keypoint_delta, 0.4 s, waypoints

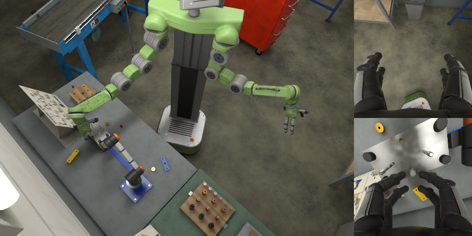R -506 1358 670, -2 100 -1, 46 0 -89, 25, tips 19 -22 146, 18 19 146, -18 19 146, -18 -18 147. L 764 1244 712, 42 87 -27, -61 5 -79, 126, tips 18 74 147, 18 -74 147, -18 -74 147, -18 74 147. Base. Camera 1505, 3 86 51, 100 -4 0

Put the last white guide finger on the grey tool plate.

R464476537494500489511500513t500502500i500501500m500501500r500498500 L501500500499500500499501500i500500500m500500500 B500500500
